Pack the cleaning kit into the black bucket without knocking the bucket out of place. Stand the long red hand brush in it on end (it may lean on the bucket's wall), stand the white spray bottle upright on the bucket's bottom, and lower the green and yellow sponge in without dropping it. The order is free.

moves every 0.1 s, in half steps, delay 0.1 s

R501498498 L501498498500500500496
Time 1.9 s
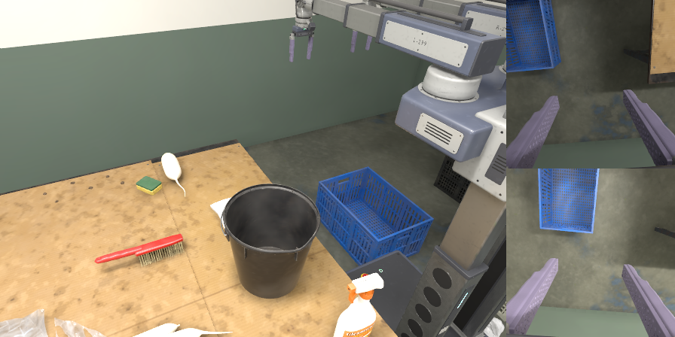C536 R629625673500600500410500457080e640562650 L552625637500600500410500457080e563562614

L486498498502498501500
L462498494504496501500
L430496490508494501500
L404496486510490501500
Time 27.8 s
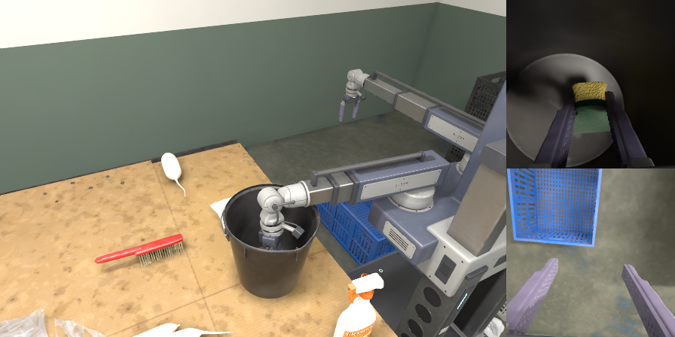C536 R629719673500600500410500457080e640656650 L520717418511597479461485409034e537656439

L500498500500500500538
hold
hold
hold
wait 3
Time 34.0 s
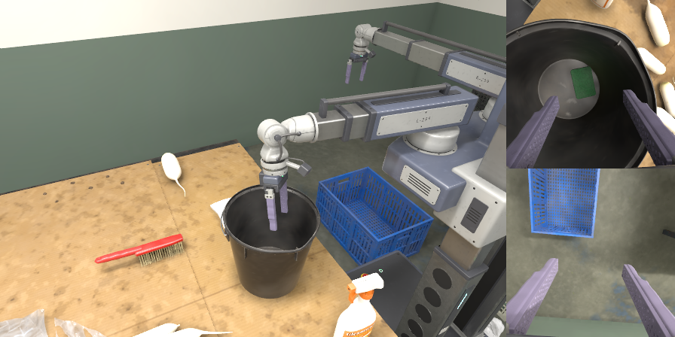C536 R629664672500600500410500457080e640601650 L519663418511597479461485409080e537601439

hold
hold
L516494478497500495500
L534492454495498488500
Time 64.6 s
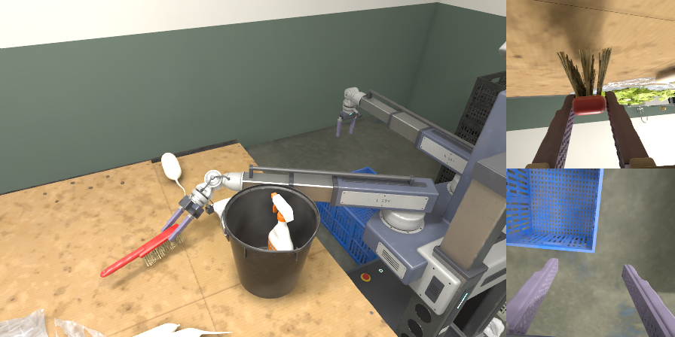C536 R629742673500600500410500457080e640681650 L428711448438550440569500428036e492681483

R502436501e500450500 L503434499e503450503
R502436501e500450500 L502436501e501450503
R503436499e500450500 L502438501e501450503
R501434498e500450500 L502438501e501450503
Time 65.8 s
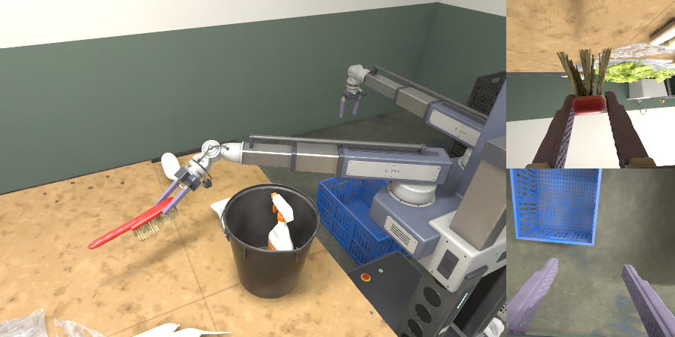C536 R629712673500600500410500457080e640651650 L428680448437549439569500428036e492651483

R502434501e500450500 L502436501e501450503
R502436501e500450500 L502440501e502450501
R502436501e500450500 L502440501e500450500
R503434499e500450500 L503438499e502450501
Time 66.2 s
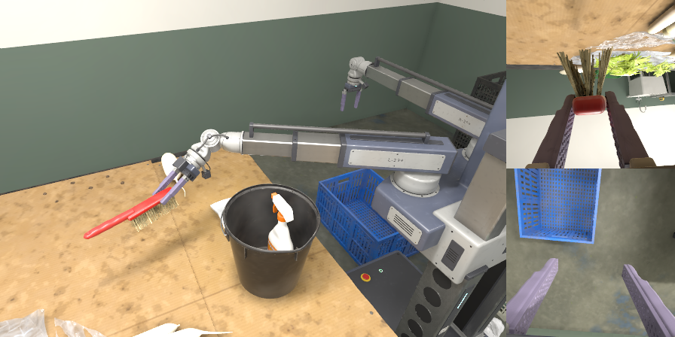C536 R629702673500600500410500457080e640641650 L428670448437549439569500428036e492641483

R502434501e500450500 L503438499e502450501
R502434501e500450500 L503438499e502450501
R502434501e500450500 L502438501e502450501
R503434499e500450500 L502438501e502450501
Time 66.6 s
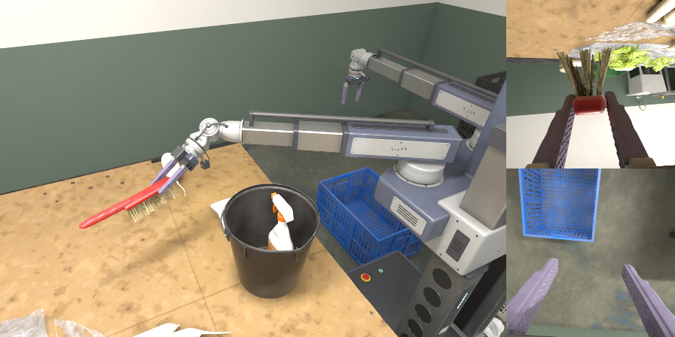C536 R629692673500600500410500457080e640631650 L428660448437549439569500428036e492631483

R503436499e500450500 L502440501e502450501
R502436501e500450500 L502442501e502450501
R502436501e500450500 L504440501e502450501
R502436501e500450500 L504438499e502450501
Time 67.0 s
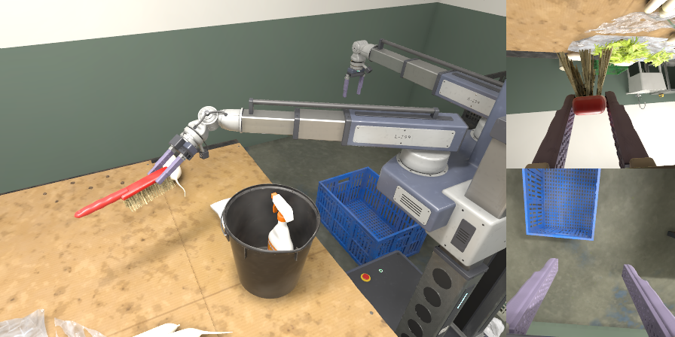C536 R629682673500600500410500457080e640621650 L427650448437549439569500428036e492621483

R503434499e500450500 L503436499e502450501
R502436501e500450500 L503440499e500450500
R502436501e500450500 L502440501e500450500
R502436501e500450500 L502440501e502450501
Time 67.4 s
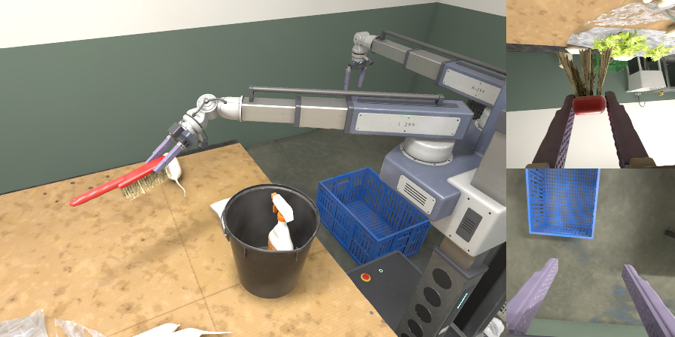C536 R629672673500600500410500457080e640611650 L428640448437549439569500428036e492611483

R503436499e500450500 L502440501e501450503
R503436499e500450500 L502440501e502450501
R502440501e500450500 L504442499e502450501
R502446501e500450500 L504448499e500450500
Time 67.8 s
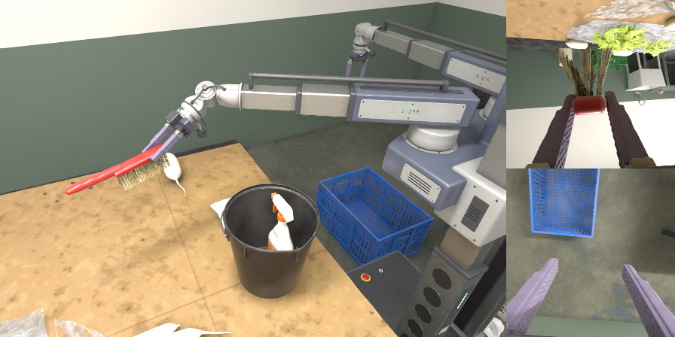C536 R629662673500600500410500457080e640601650 L427630448437549439569500428036e492601483

R502454501e500456500 L504456499e499456497
R503464499e500466500 L502464501e498466499
R502476501e500478500 L502472501e500478500
R502486501e500488500 L502480501e500488500
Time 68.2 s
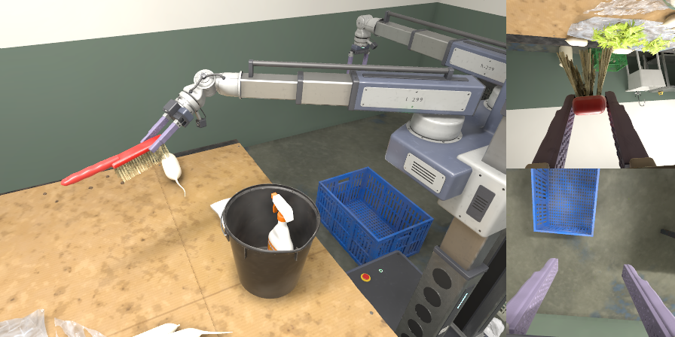C536 R629654673500600500410500457080e640592650 L428623448438550440569500428036e492592483

hold
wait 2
R504494499 L503490499
R504484499e500486500 L503480499e500486500
R504468501e500470500 L503464499e500470500
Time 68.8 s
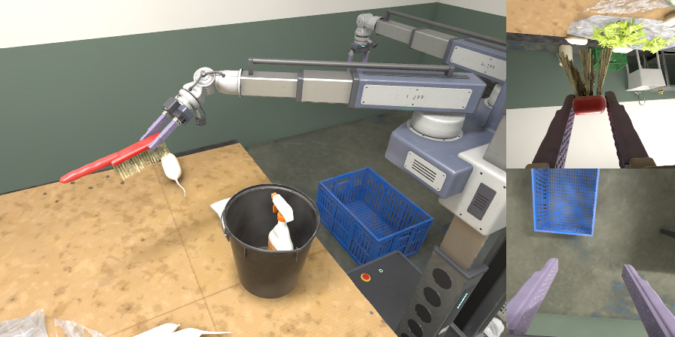C536 R629653673500600500410500457080e640590650 L427622448438550440569500428036e492590483

R502452501e500458500 L504448501e501458503
R502440501e500450500 L504436501e503450503
R503434499e500450500 L504430501e505450504
R503434499e500450500 L502432501e503450503
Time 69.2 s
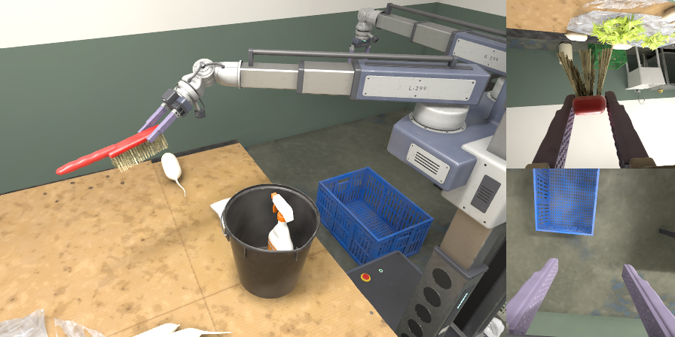C536 R629646673500600500410500457080e640583650 L428614448438550440569500428036e492583483

R503434499e500450500 L502436501e502450501
R502434501e500450500 L503438499e502450501
R502436501e500450500 L504440499e502450501
R502434501e500450500 L504440499e502450501
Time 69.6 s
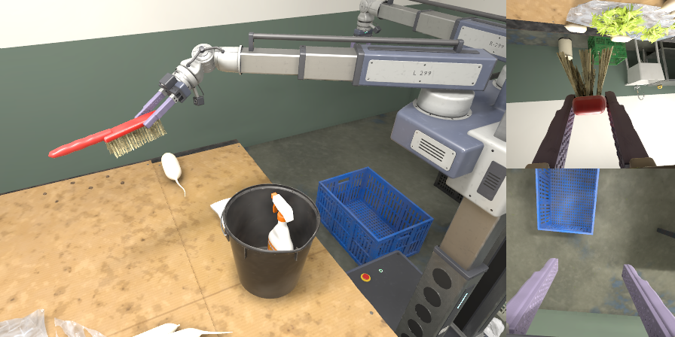C536 R629636673500600500410500457080e640573650 L427604448437549439569500428036e492573483

R502436501e500450500 L504440501e502450501
R502444501e500452500 L502448501e498452499
R503458499e500458500 L502460501e496458499
R504476499
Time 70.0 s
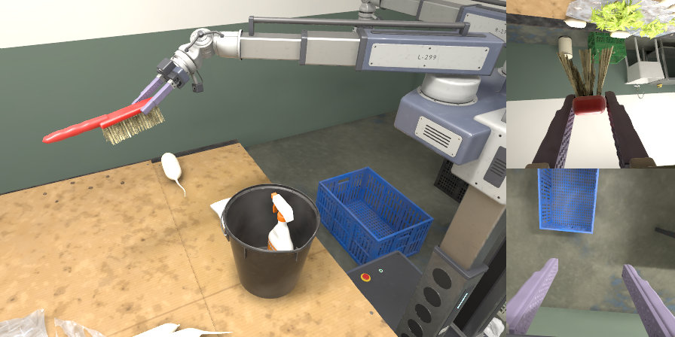C536 R629626673500600500410500457080e640563650 L428594448437549440569500428036e492563483

hold
hold
R502498501
hold
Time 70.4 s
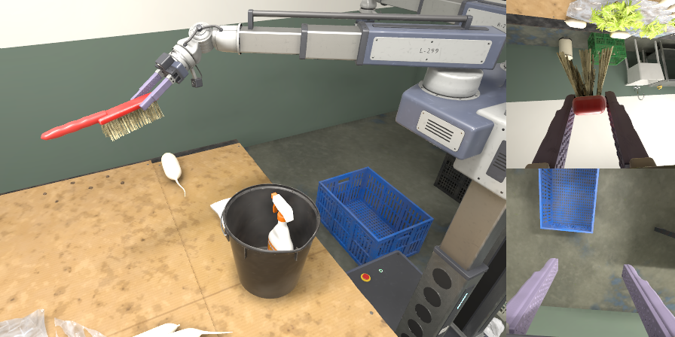C536 R629623673500600500410500457080e640560650 L427592448438550440569500428036e492560483

hold
L510496501503498503500
L519500506508492507500
L530506512518486510500
L541512517523480512500
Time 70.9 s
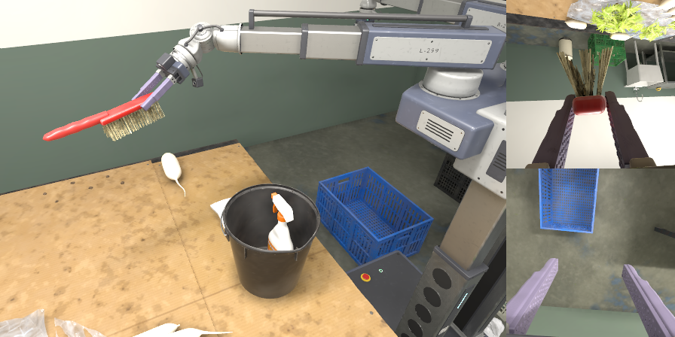C536 R629623673500600500410500457080e640560650 L429592448438551440571503429036e493560483

L548516520527476513500
L550516522529474516500
L550516522529474516500
L550516520529472516500
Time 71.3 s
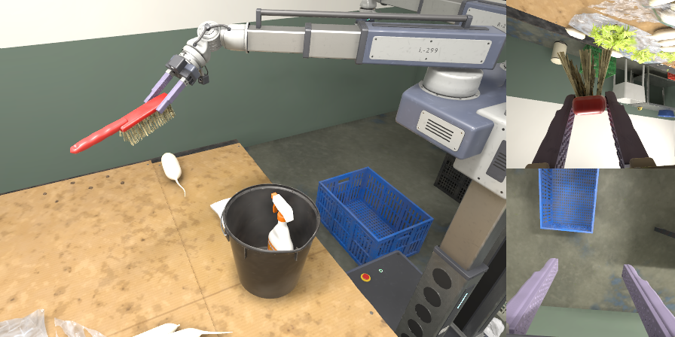C536 R629623673500600500410500457080e640560650 L437596452443557441580521443036e498560486

L550516520527472515500
L552514521527472515500
L554516522527472513500
L554516522527470513500
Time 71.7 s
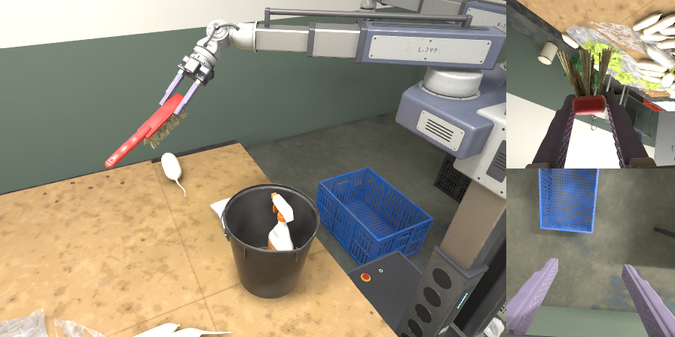C536 R629623673500600500410500457080e640560650 L446600456448563442586538465036e503560488

L553514519525470512500
L552514521523470512500
L556514522523470512500
L558514523523468512500
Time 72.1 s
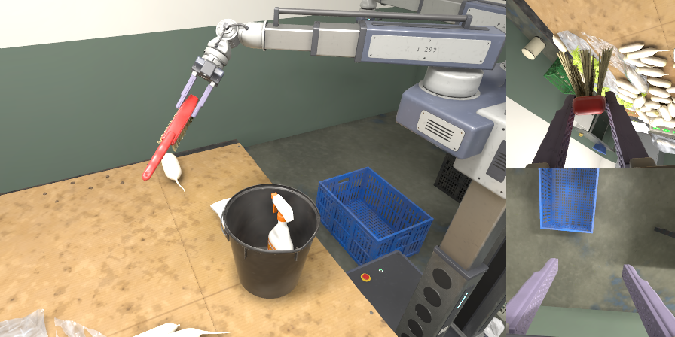C536 R629623673500600500410500457080e640560650 L456604460454569444586549490036e509560491

L556514520523466512500
L556514520522466511500
L556514520522466511500
L558514521522466511500
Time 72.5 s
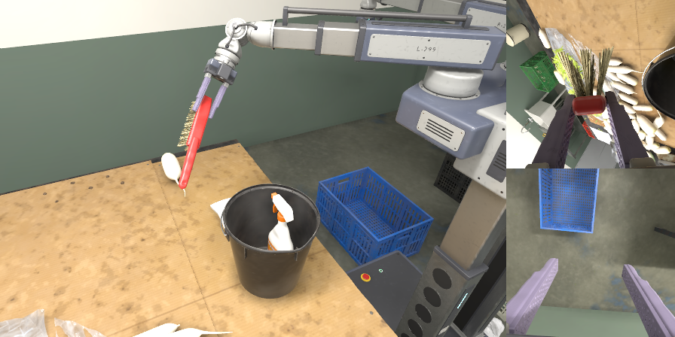C536 R629623673500600500410500457080e640560650 L466607465461575446581555518036e515560493

L559514519520466509500
L561514520520466509500
L558514515520466509500
L560516511523466507500
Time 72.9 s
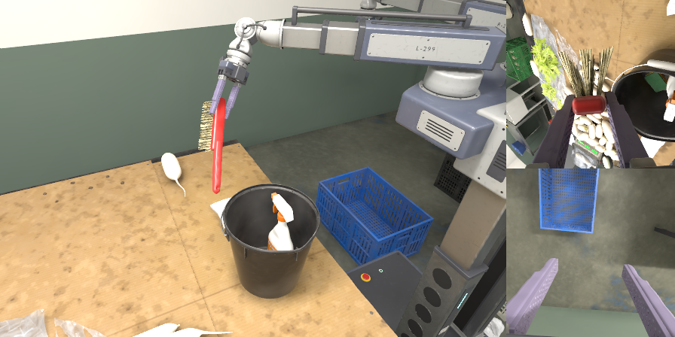C536 R629623673500600500410500457080e640560650 L477611469468580449571556544036e522560495

L556518501523468506500
L555522493527470502500
L547524477531476502500
L538524462535482503500
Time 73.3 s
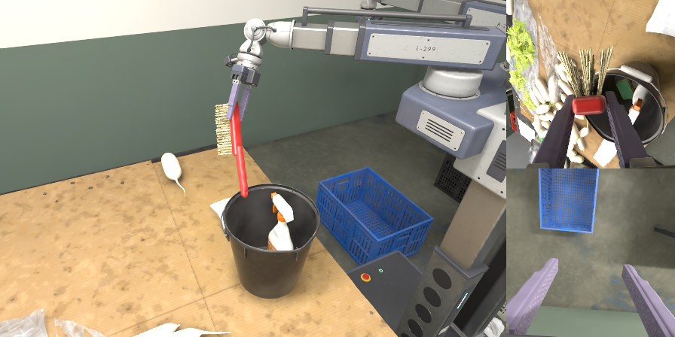C536 R629623673500600500410500457080e640560650 L489615470476588459555547569036e529560488

L526522445539490504500
L519518435539496502500
L515512427541498503500
L514506425541498503500
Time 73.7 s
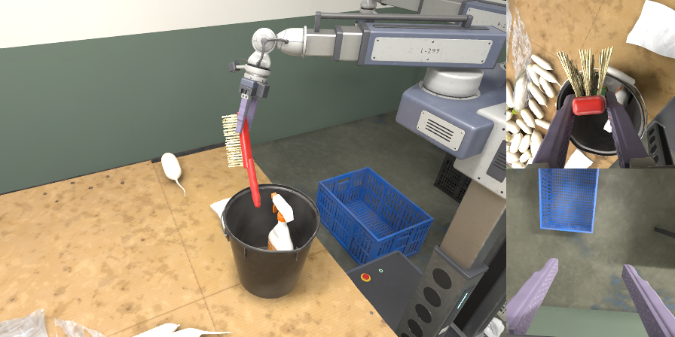C536 R629623673500600500410500457080e640560650 L493620461476595479549530582036e534560473

L512498424540498507500
L512490424537498508500
L511486432532498510500
L508484448522498509500
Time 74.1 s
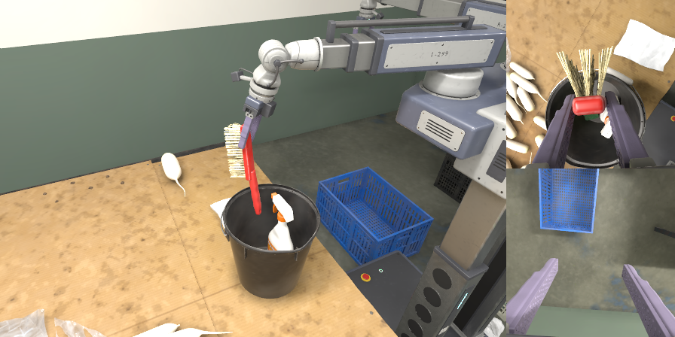C536 R629623673500600500410500457080e640560650 L496620446472596506547508588036e538560448

L506488468513500506500
hold
hold
L502496501500500500500
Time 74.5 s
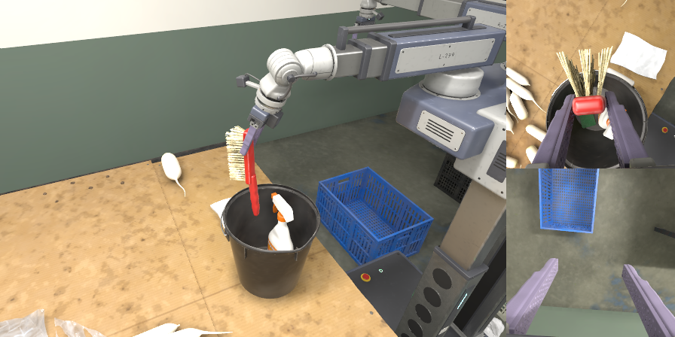C536 R629623673500600500410500457080e640560650 L497619439468593517547500588036e541560437

hold
hold
L497490503504500506500
L494484506509500511500
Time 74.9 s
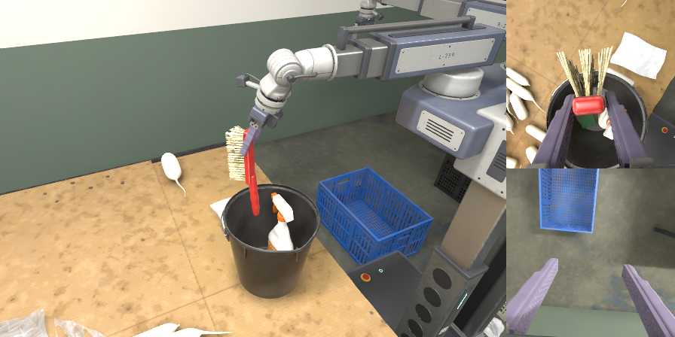C536 R629623673500600500410500457080e640560650 L497619439467593517547500588036e541560437

L494484504507500511500
hold
L502496501
hold
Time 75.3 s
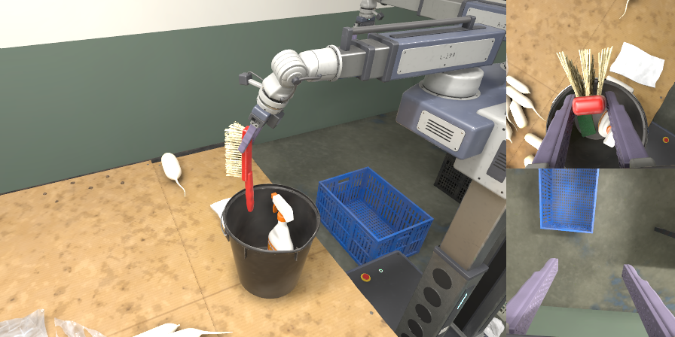C536 R629623673500600500410500457080e640560650 L496617439462590520547500588036e543560435

hold
L509508499493500489500
L516516495488500479500
L515514494489500482500
hold
